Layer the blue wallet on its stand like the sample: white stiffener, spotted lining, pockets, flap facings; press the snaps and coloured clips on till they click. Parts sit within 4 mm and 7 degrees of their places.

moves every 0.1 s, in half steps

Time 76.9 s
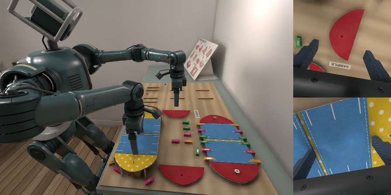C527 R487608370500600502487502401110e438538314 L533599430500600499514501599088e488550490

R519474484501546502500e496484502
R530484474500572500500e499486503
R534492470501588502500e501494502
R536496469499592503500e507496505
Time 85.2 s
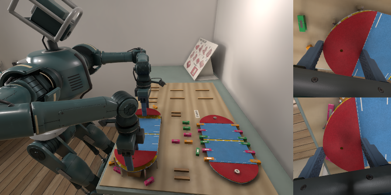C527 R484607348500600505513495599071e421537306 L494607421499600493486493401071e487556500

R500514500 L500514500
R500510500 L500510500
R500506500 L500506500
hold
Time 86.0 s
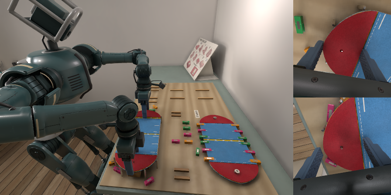C527 R484610348501600506513494599081e421538306 L494610421499600492486492401071e487557501

R501498502 L504498498
R500490500 L502488499
R499480498 L500480500
R500474500 L500476500
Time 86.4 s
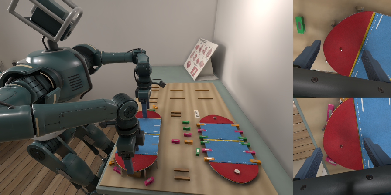C527 R484607348501600506514494599081e421538306 L495608421499600492486492401081e487556500

R500476500 L500476500
R500486500 L500484500
hold
hold
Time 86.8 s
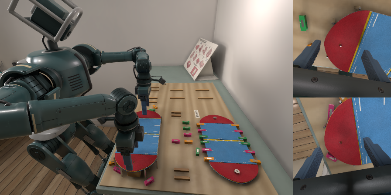C527 R484604348501600506513494599081e420537306 L495604421499600492486492401081e487554500

hold
R504498540499468498460 L514498538502498499460
R505496582498436496460 L528496575502494499460
R506494613498414496460e570474539 L539494603502490499460
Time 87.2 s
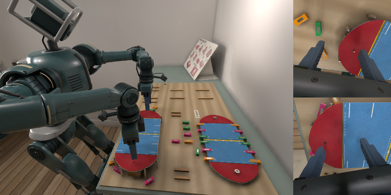C527 R484604359500600505482495598064e425535308 L499604432500600493489493401063e486554507

R507494624498404496460e581470552 L544494612503488501461
R507496628498400496500e586476563 L545492616503488501500
R507496628498400496500 L544494619503488501500
R506494626498400496500 L544494619503488501500
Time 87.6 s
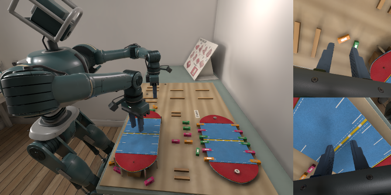C527 R486602387500600503419498559029e444530322 L509602457500600495498495400028e479554527

R507494628498398496500 L544494619504488500500
R507496628498398496500e572496594 L544494619504490500500
R507496628499400498500e564500600 L546492618504490498500
R507494628499400498500e557508603 L544492619502488499500
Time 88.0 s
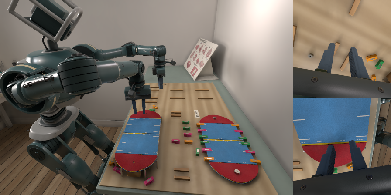C527 R487602415499600501401500486028e460530343 L519601483501600497506497400028e470553540

R509494627499398498500e548512608 L542494613503488501500
R508496625499398498500 L535494590504490500500
R506496626499400498500 L525496561
R506496626499400498500 L512498530502498499500
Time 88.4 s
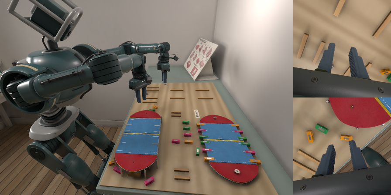C527 R489600443499600500438500422028e470533368 L526600501500600499512499401028e465552546

R506494622499402498500 L503498510
R505496598500420500500 L500500500
R505498569500444500500
R504498536500470500500
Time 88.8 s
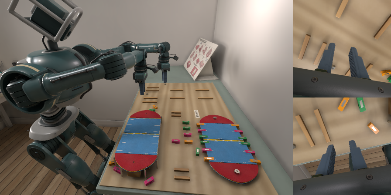C527 R490600462499600499486499401028e470538389 L526600501501600499512499401028e465552546

hold
hold
hold
hold
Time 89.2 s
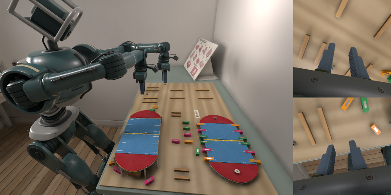C527 R490599462499600499487499401028e470538391 L526600501501600499512499401028e465552546

R500500500 B500504500
B500510500
B500516499
B500522499
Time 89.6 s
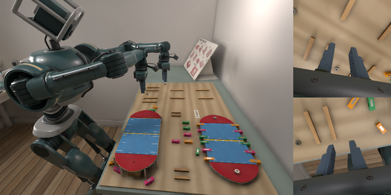C527 R490599467499600499487499401028e471538394 L527600506501600499512499401028e465552550

B500527499
B500530499
B500533499
B501534499
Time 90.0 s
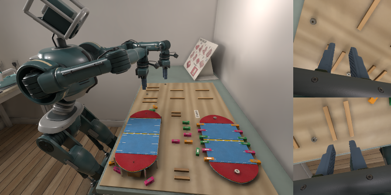C527 R492599478499600499487499401028e472538407 L528600517501600499512499401028e467552562

B501534498
B500532498
B500530499
B500526499
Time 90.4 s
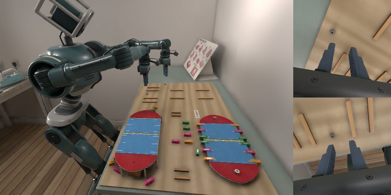C527 R494599494499600499486499401028e474538421 L531600532501600499512499401028e470552576

B500520499
B500514500
R499500498 B500508500
hold
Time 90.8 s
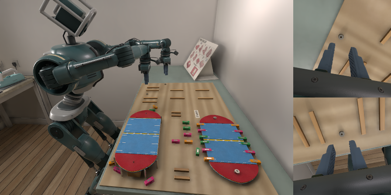C527 R495600499499600499486499401028e475538427 L532600537501600499511499401028e471552583

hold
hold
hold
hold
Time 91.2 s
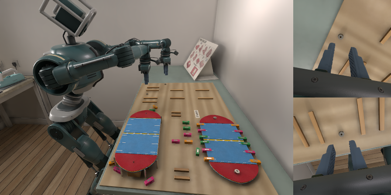C527 R495600499499600499486499401028e475538427 L532600537501600499511499401028e471552583

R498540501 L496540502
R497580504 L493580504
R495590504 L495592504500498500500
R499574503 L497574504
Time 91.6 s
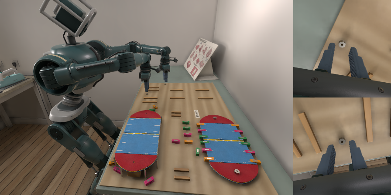C527 R495615499499600499486499401028e476545428 L531615538501600499512499401028e470557584

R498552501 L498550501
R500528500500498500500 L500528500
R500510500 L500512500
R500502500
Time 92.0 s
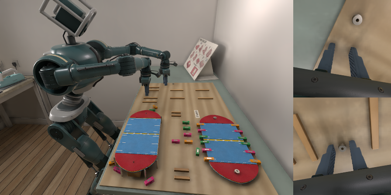C527 R495620499499600499487499401028e476549429 L531621538501600499512499401028e470559583

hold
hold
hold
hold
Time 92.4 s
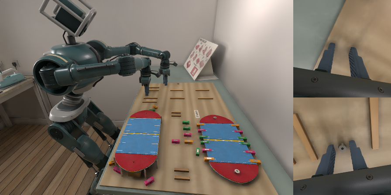C527 R495620499499600499487499401028e476549429 L531621538501600499512499401028e470559583

R500500500500500500472 L500484500
L503470501
L513456500
L529446499
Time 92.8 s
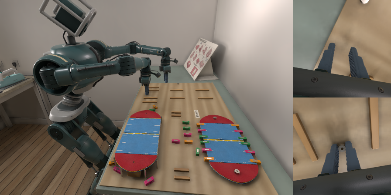C527 R495620499499600499487499401015e476549429 L533613538501600499512499401028e470558583

L555438498
L572438498
L564450498
L541468498
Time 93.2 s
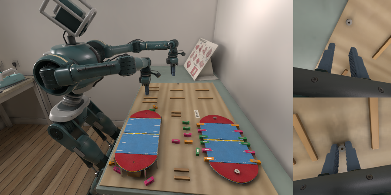C527 R495620499499600499487499401015e476549429 L546601537500600499512499401028e478553574

L522484500
L512492501
hold
L500500500
hold
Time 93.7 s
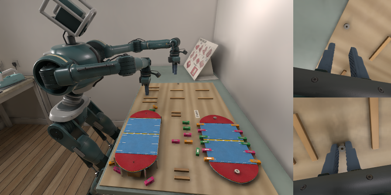C527 R495620499499600499487499401015e476549429 L548600537501600499512499401028e480552572

hold
R500478500 L520516499500478500500
R501452502 L538534497500460500500
R501428502 L536558496500464500500
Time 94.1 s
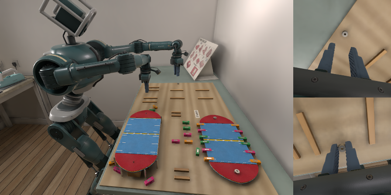C527 R495613500499600499487499401015e476547429 L553605537501600499530499405028e483554568

R498416501 L523574498500476500500
R498426501 L511570499
R500448500 L504558498
R500474500 L500538500
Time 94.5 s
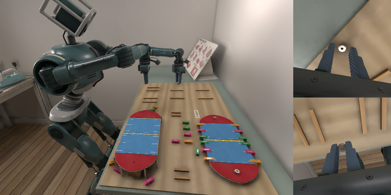C527 R495600500499600499487499401015e475539428 L555618537500600499537499407028e484560564

R500492500 L500520500
L500506500
hold
L500500500500498500500
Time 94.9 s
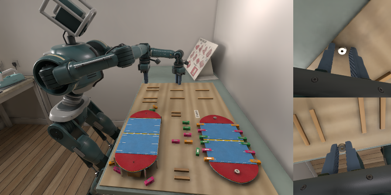C527 R495599500499600499487499401015e475538428 L555620537501600499537499407028e484561564

hold
L500500500500500500500
L500500500500500500472
hold
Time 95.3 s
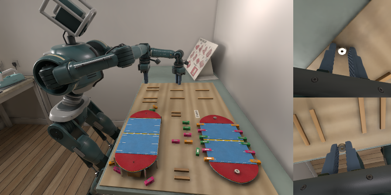C527 R495599500499600499487499401015e475538428 L555621537501600499538499407020e484561564

hold
hold
hold
hold
R499500461500506500500 L496484495500502500500
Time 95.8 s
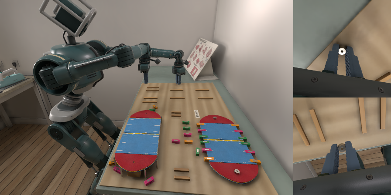C527 R495599500499600499487499401015e475538428 L555621537501600499538499407014e484561564

R495500418500510500500 L489468486500506500500
R494500387501514502500 L471462459500516500500
R493500376499516503500 L452468430500526500500
R492500370498518501500e482484380 L440476414500534500500e498484510
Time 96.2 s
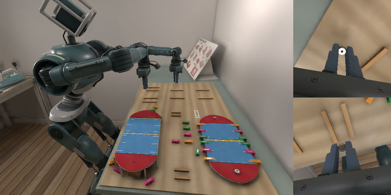C527 R493599474499600499476499403015e475537406 L547613526501600499524499403014e483558567

R492500370498518501500 L434478405499536503500
R491500368498518501500 L432480402499538503500
R492500370498516501500 L432482402500538500500
R494500369500516500500 L432482402500538500500
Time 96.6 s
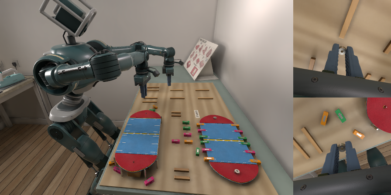C527 R492599446499600499463499407015e467535380 L532609504501600499495499400014e484556565

R494500369500516500500e433500399 L432480402498538501500
R492500370498518501500 L432482402498538501500
R492500370498518501500 L433482404500536500500
R493500372498516501500 L433480404500536500500
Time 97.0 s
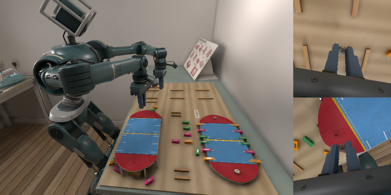C527 R490599418499600500451499413015e450537358 L517605483501600499467499406014e489555556

R492500370498516501500 L432480402500538500500
R492500370497518499500 L433482404500538500500
R495500376499518498500e420512454 L437482406500536500500
R497500402500514500500 L451486426498528501500
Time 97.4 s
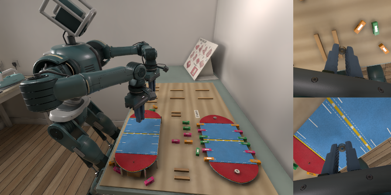C527 R489599391499600500441499420015e432541345 L503600462501600499443500418014e493553540

R495500431500508500500 L467490451498518501500
R499500465498504501500 L484496477500508500500
hold
hold
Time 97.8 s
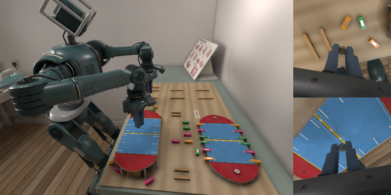C527 R488599384499600499438499421015e426542343 L499600458501600499438500422014e493552534

hold
hold
B500496500
B500490500
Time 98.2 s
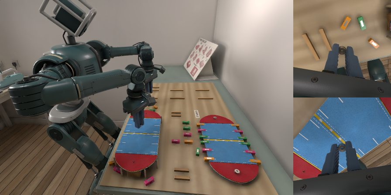C527 R488599383499600499438499421015e426542342 L499600457501600499438499421014e493552533

B500484500
R499502498 B500478501
B500473501
B500469501
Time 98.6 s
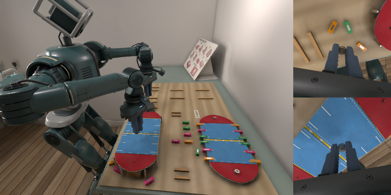C527 R487599375499600499439499421015e425542333 L498600449501600499438499421014e492552525

B500467500
B500466501
B501466501
B501468501
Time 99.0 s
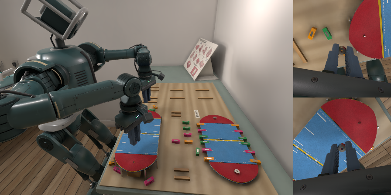C527 R485599359499600499439499421015e424542319 L496600433501600499439500421014e490552510

B500470500
B500474500
B500479501
B500485501
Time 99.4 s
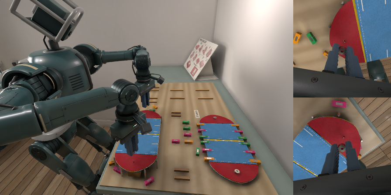C527 R484599348499600499439499421015e422542307 L495600422501600499439500421014e488552499

B500492500
hold
hold
R499518503 L499520503 B500500500
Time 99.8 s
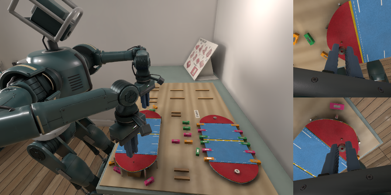C527 R484599347499600499439499421015e422542305 L495600421501600499439500421014e488552497

R497538504 L496538502
R499542503 L498540501
R499534503 L498532501
R501522502 L499522503
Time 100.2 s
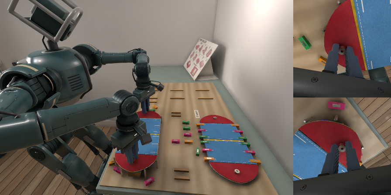C527 R483608348499600499439499421015e423544305 L494608421501600499439500421014e488556497

R500512500 L500514500
R500506500
hold
L500500500
hold
R500502500
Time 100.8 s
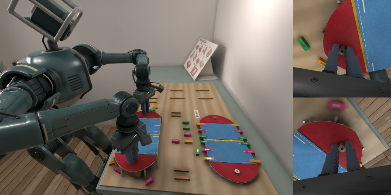C527 R484608348499600499439499421015e423545305 L494609421501600499439500421014e488557497

R499488498
R499472498
R497460495
R496462491
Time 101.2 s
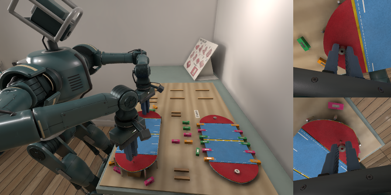C527 R483602347499600499439499421015e422544305 L494609421501600499439499421014e488557497

R498474492
R500488496
hold
R500498500
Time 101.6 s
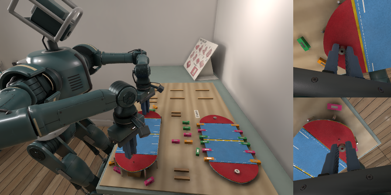C527 R483599346499600499439499421015e421543305 L494609421501600499439499421014e488557497

hold
R500500500
R501504502
R503520505
